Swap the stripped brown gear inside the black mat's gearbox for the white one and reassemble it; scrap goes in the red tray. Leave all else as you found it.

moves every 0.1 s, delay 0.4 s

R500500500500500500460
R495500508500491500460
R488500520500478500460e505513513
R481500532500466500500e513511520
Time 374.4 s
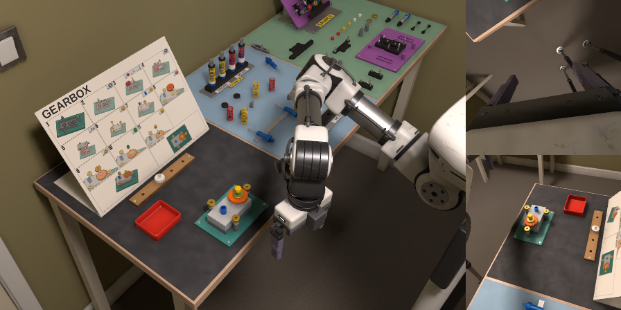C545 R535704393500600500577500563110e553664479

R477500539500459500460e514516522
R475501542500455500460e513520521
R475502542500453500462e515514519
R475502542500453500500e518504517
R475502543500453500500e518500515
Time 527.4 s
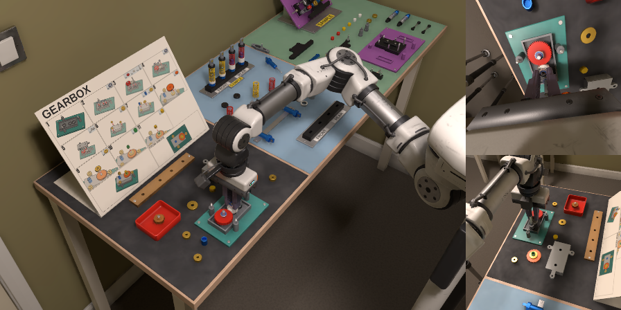C545 R501729436501600500421501562014e568671497

R500502500
R500500500500500500511
hold
hold
hold
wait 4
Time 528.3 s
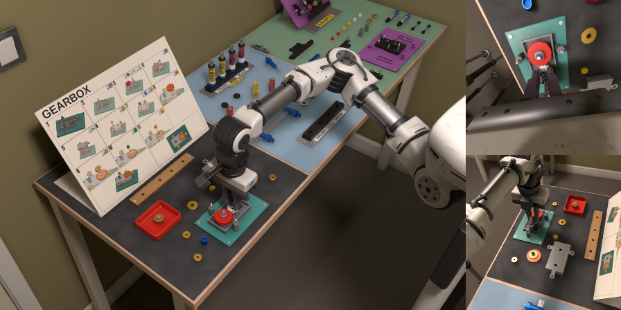C545 R501729436501600500421500562023e568671497

R500496500
R500493500500500500482
R500495500
hold
R500500500
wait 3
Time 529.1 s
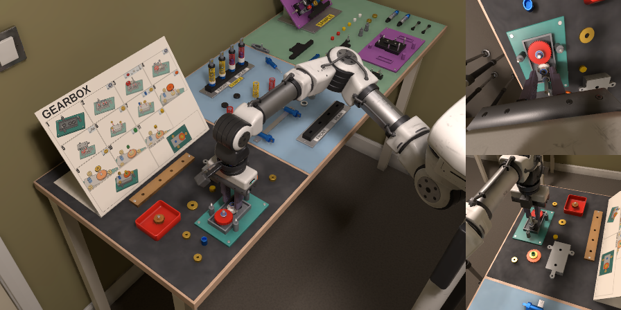C545 R501727436501600500421500562025e568670497

R500502500e501498500
R500505500e501498500
R500508500
R500510500
R500515500
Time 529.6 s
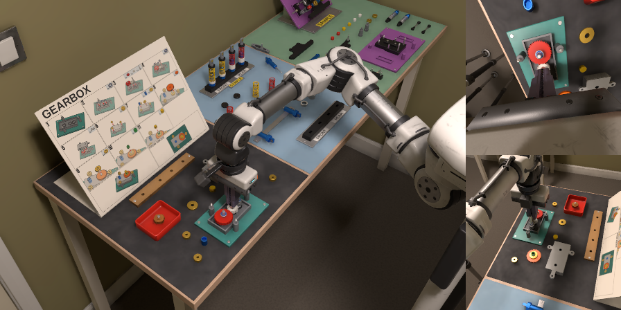C545 R501727436501600500421500562003e568670497

R500517500
R500515500
hold
hold
R500498501499500499540
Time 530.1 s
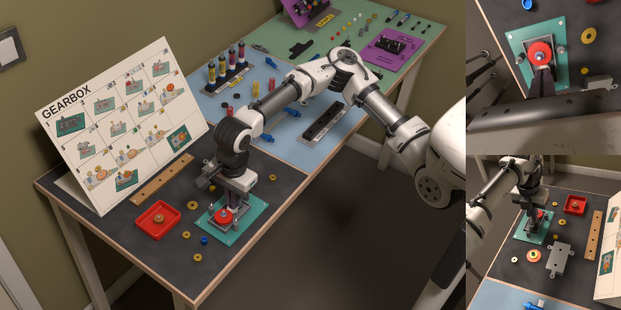C545 R501729436500600500421500562003e568671497

R500482503499500499540e504490499
R498467510499500500540
R497462519500500501540
R495477535500501500540
R493494547500501500540e516502511
R492509552500500500528e515508512
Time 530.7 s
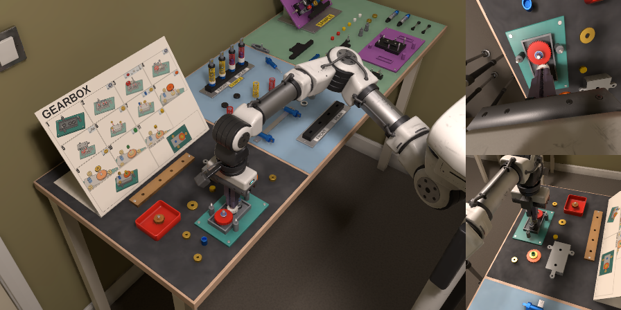C545 R501726437501600500421501562003e568669497

R493517552e514512512
R493524550e511516511
R493528546e509517510
R495528535
R497524523501501500500
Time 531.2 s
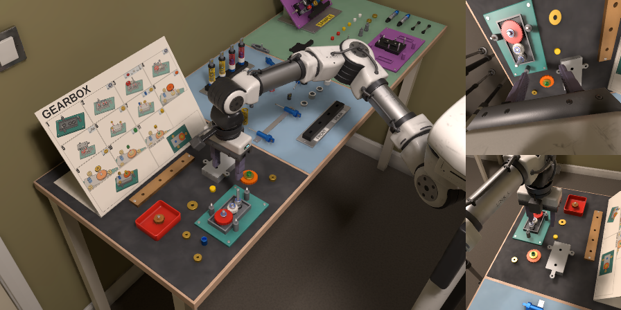C545 R498717456500600499422501562067e576668501

R498514511
R499505503
hold
hold
R500500500
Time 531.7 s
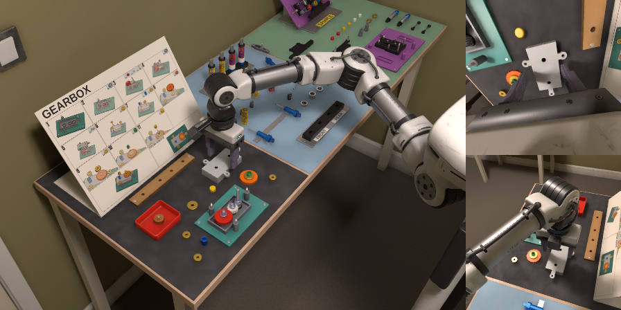C545 R495731477501600499422501562067e580677506

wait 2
R500508500
R500515500
R500514501
R501508501
hold
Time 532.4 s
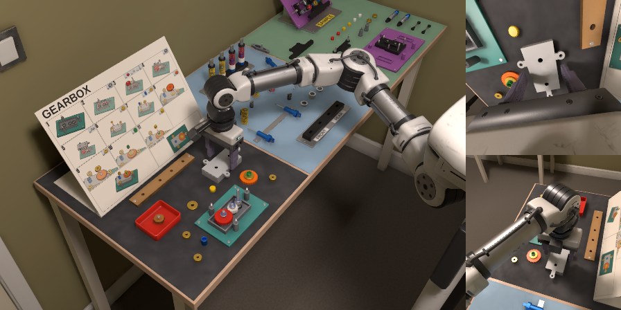C545 R494732478500600500422500563067e580677506

hold
R499500499500500500477
hold
R500500500
hold
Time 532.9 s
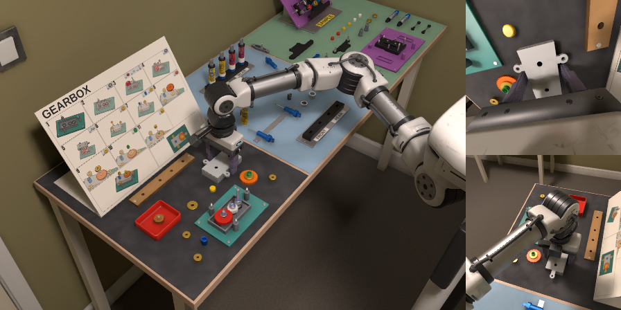C545 R495737478500600500422500563067e580680507

hold
hold
hold
hold
R500487495e500491498
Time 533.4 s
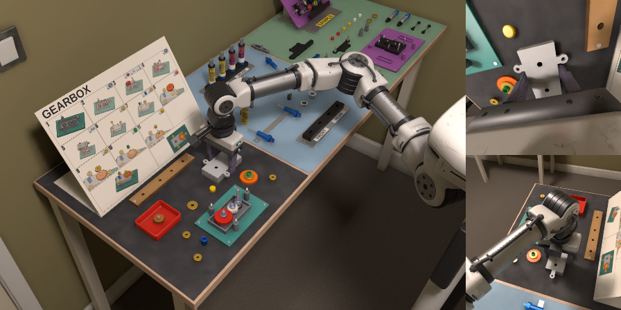C545 R494737478500600500422500563055e580680507

R501474488e499484496
R503468476500499500500e495481493
R504469466e493483492
R504472459e490483490
R504475456e488485489
R504479455e487486488
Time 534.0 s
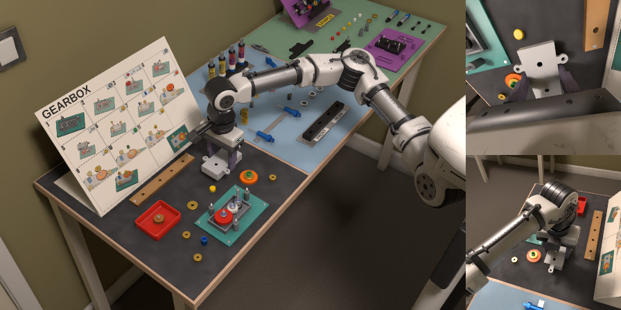C545 R495730474500600500422500563055e579677506

R505482454e486487487
R505487453e485488486
R505492455e484491486
R503501467e487497490
R502508481e492502495
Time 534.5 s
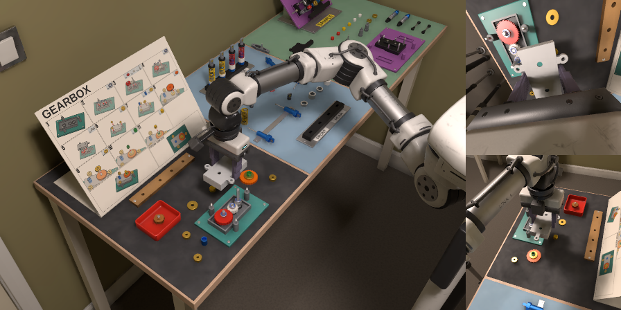C545 R498717452500600500422500562055e574668500

R501508493e497504499
R500503498e499502500
hold
R500500500
hold
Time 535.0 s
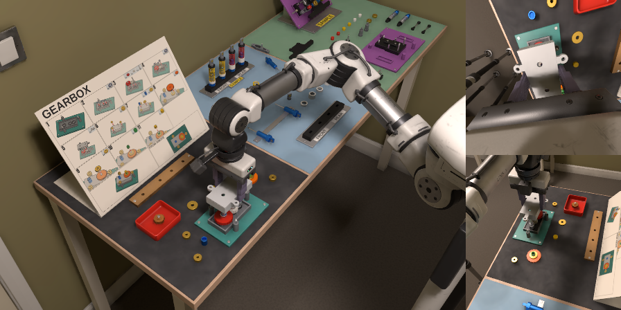C545 R500716435500600500422500562055e567664494

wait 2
R500508501
R500516501
R500515500
R500508500
R500505500
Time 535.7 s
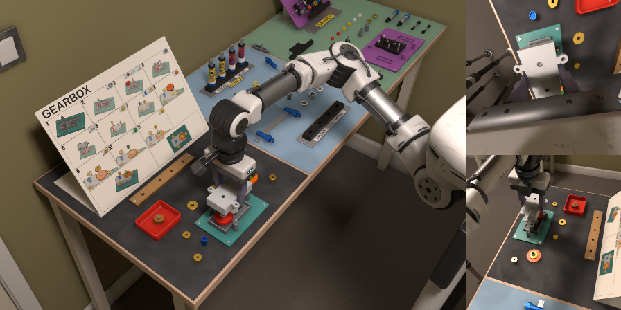C545 R500717434500600500422500562055e567665494

R500505500
hold
hold
hold
R500506500e500500500
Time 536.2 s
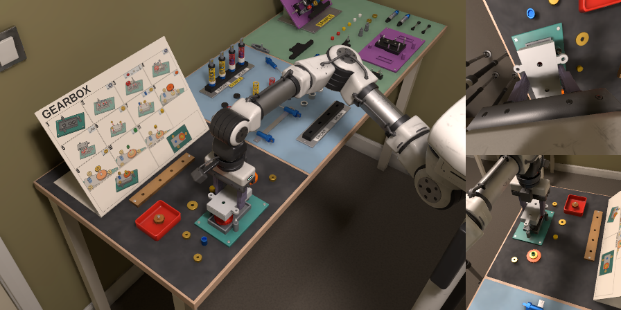C545 R500723435500600500422500562055e567668495

R500513500e500503501
R500513500e500503501
R500509500e500505502
R500506501e499504501
R500506500e500503501
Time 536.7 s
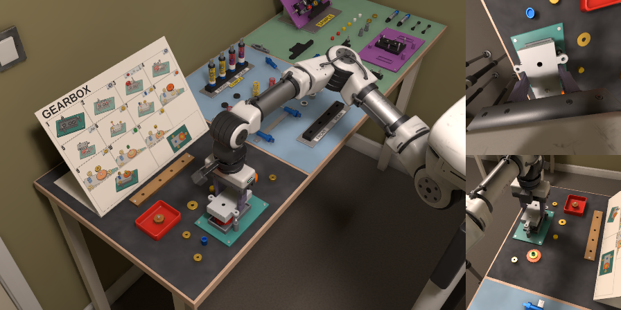C545 R500725435500600500422500562055e567669495

R500507500e500503501
R500507500e500503501
R500506500
R500504500
R500502500
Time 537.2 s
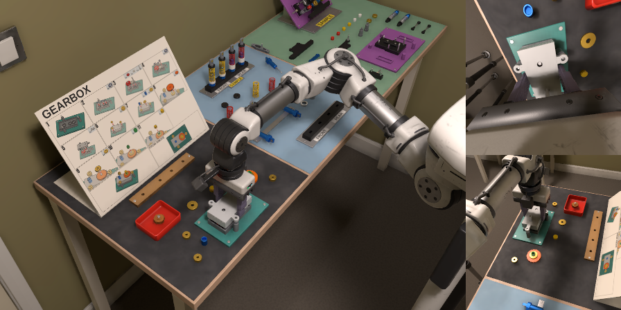C545 R500730435500600500422500562055e566671496

hold
hold
R500500500500500500513
hold
hold
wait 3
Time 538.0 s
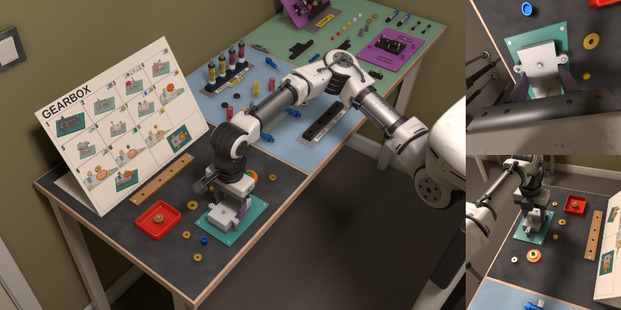C545 R500732435500600500422500562055e566672496

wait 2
R504488504500500500460
R510477511500500500460
R522478523500500500460e528490515
R532488533e541494522
R536498539e547500524
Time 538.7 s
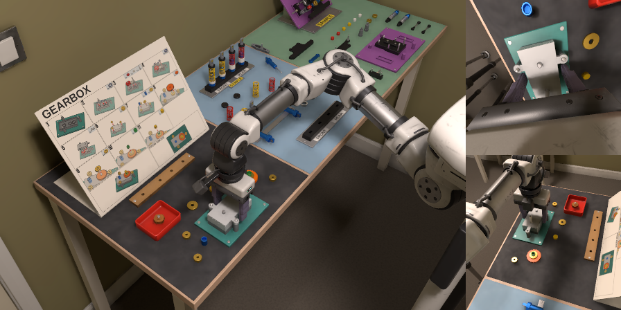C545 R500732435500600500422500562068e566672496

R538507540500500499470e549506523
R537514539e550510521
R535518537e548512517
R528520529e538513512
R519520519e525513508
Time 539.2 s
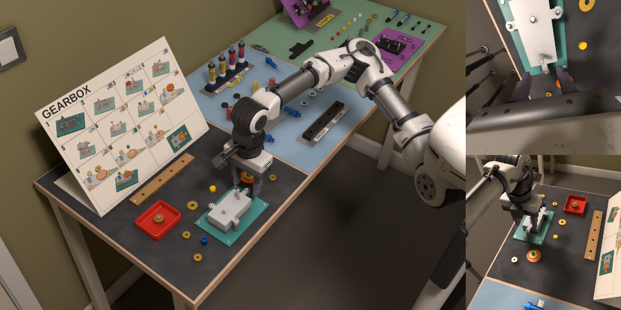C545 R512724448500600500422500562042e582669505

R509513510e512508504
R503505503e504501501
R500501500
hold
hold
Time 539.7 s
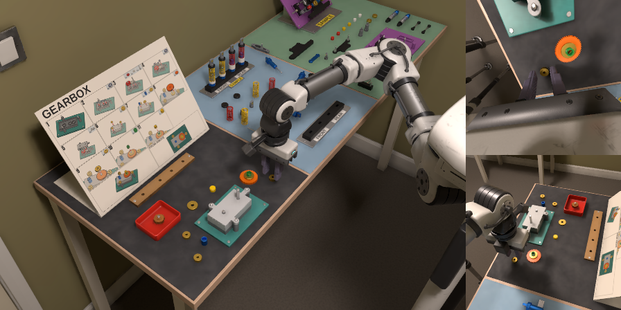C545 R528733465500600500422500562027e604675514

hold
hold
R499505500
R499509500
R499508500
R499505500
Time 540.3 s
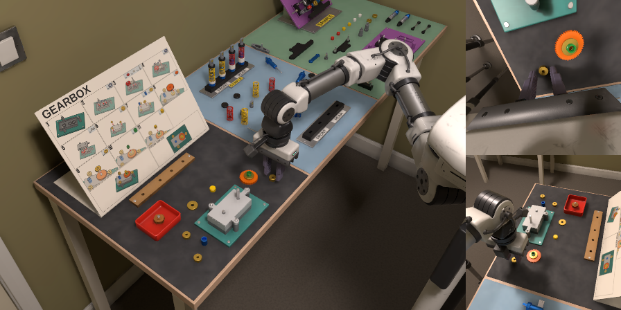C545 R529735466501600500421501562027e605676514

hold
hold
R500500500500500500482
hold
hold
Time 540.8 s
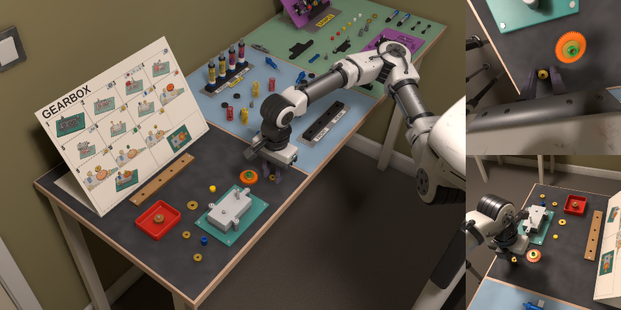C545 R528738466501600500421501562027e604677514

hold
hold
hold
hold
hold
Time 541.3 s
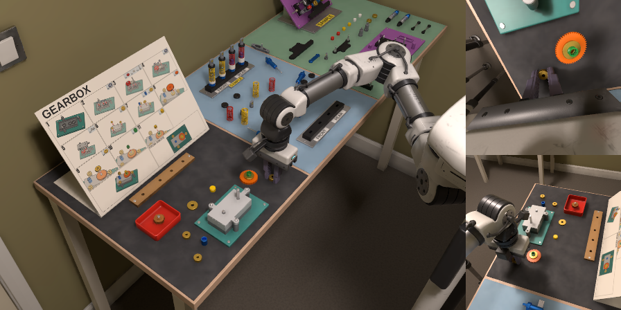C545 R528738466501600500421501562017e604677514

R497492497500477500500
R494485494499454500500e491503499
R491484491499445500500e486503498
R489485489500444501500e483503497
R488485488500443501500e481506497
R488486488500442500500e479506496
R487487488500443500500e479507496
R487488487500443501500e479507495
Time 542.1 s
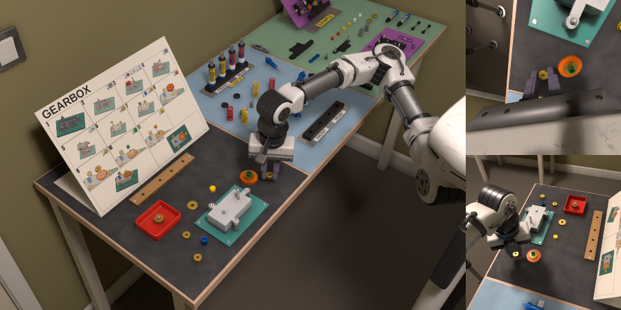C545 R525732463501600499400501503017e601679514

R487488488500443501500e483496494
R487488488500443500500e485488493
R487488487500443500500e482493492
R487490486500446500500e479502492
R487494487500463500500e481504493
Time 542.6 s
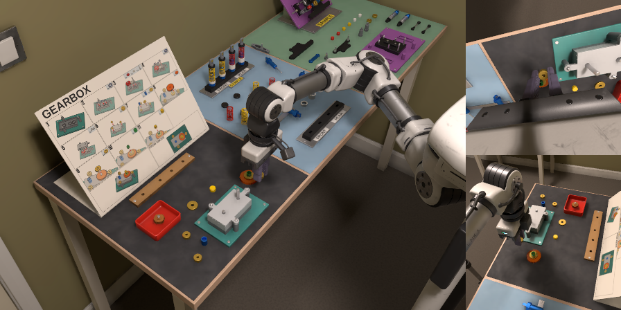C545 R519725456500600499449500414017e590682511

R488498488500481500500e484502493
R493500493500493501500
hold
hold
R500500500
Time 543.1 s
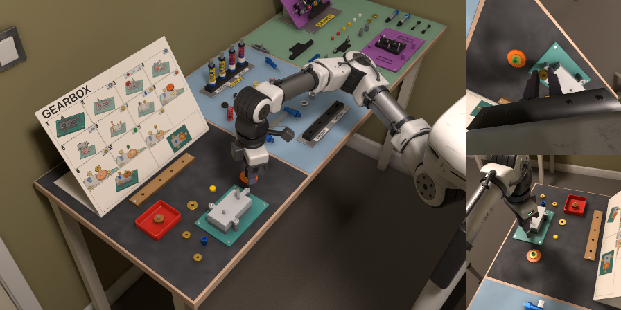C545 R512720449501600500532500405017e580680507

hold
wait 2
R500508500
R500515500
R500514500
R500508500
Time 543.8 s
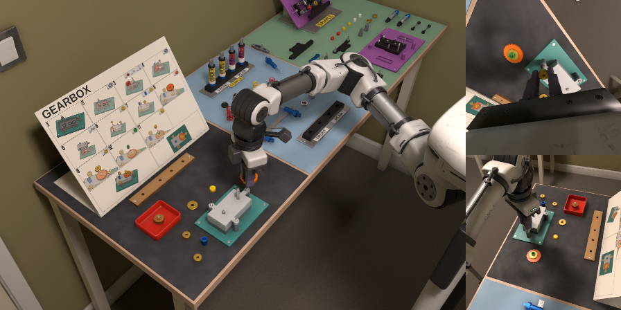C545 R511720448500600500535500406017e578680506

R500506500
R500505500
R500503500
hold
hold
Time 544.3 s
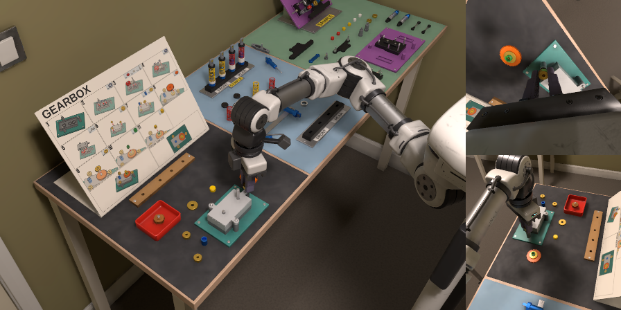C545 R511726448500600500535500406017e578683506

R499502500500523499500e500493499
R499502500500546499500
R499502500500556500500e504488500
R499502500500557500500
R499502500500557500500e503485498
R499502500500557500500
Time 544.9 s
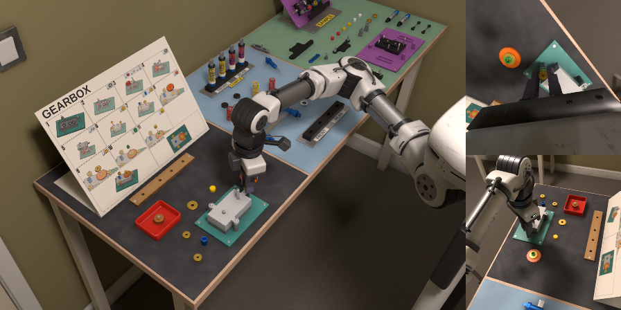C545 R511726448500600500523500403017e578682506

R499502501500557500500e503486498
R499502501500557500500
R500502501500557500500e504484497
R500502501500557500500
R500502501500557499500e503483495
